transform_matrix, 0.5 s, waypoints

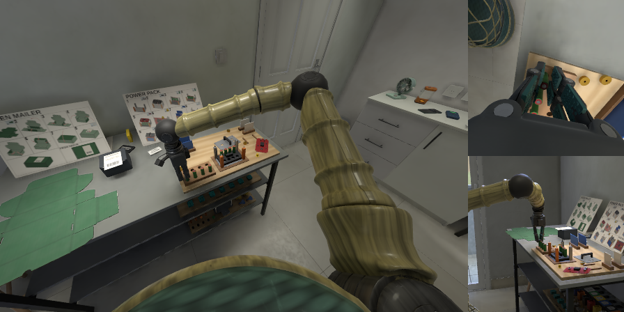R 644 67 80, 0 0 -100, 97 22 0, 16. Camera 130 -24 618, 71 -21 -67, -28 -96 0
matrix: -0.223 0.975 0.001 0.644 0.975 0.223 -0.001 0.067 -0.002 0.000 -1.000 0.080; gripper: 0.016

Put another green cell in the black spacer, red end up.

matrix: -0.222 0.975 0.001 0.654 0.975 0.222 -0.001 0.036 -0.002 0.001 -1.000 0.163; gripper: 0.000
